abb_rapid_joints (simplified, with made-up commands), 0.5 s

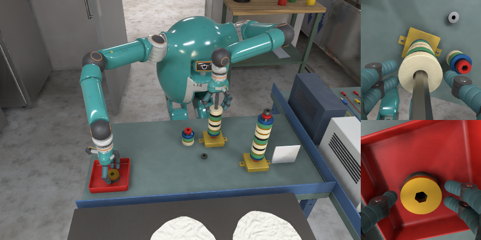R joints 92 91 -99 75 -70 65 27, 478 -555 36, -1 0 -100, -89 47 0, 60, tips 0 -39 146, 12 38 147, -12 38 147. L joints 126 31 -84 94 -72 82 -1, 413 -72 195, 1 -1 -100, 2 -100 1, 58, tips 0 39 146, 12 -37 147, -12 -36 147. Torso joints 437. Base. Camera 1254 -534 913, -73 26 -64, 34 94 -1
T_ROB_R: MoveAbsJ [92.3,90.7,-99.0,75.1,-70.4,65.0,27.3], v10, fine, tool0;
T_ROB_R: g_MoveTo 59.8;
T_ROB_R: Set_thumb [0.0,-39.1,145.6];
T_ROB_R: Set_index [11.5,37.9,146.6];
T_ROB_R: Set_middle [-11.5,37.8,146.7];
T_ROB_L: MoveAbsJ [126.0,31.2,-83.8,93.8,-71.6,82.3,-1.2], v10, fine, tool0;
T_ROB_L: g_MoveTo 58.3;
T_ROB_L: Set_thumb [0.0,38.6,145.6];
T_ROB_L: Set_index [11.5,-37.2,146.6];
T_ROB_L: Set_middle [-11.5,-36.4,146.7];
Set_torso [437.1];
Set_base [0.0,0.0,0.0];

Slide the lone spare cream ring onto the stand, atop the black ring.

T_ROB_R: MoveAbsJ [92.3,90.6,-99.0,75.0,-70.3,65.1,27.2], v10, fine, tool0;
T_ROB_R: g_MoveTo 58.7;
T_ROB_R: Set_thumb [0.0,-37.2,145.6];
T_ROB_R: Set_index [11.5,36.1,146.6];
T_ROB_R: Set_middle [-11.5,36.0,146.8];
T_ROB_L: MoveAbsJ [126.8,31.4,-83.1,93.3,-70.7,83.3,-1.6], v10, fine, tool0;
T_ROB_L: g_MoveTo 65.6;
T_ROB_L: Set_thumb [0.0,41.7,145.5];
T_ROB_L: Set_index [11.5,-40.4,146.6];
T_ROB_L: Set_middle [-11.5,-40.5,146.7];
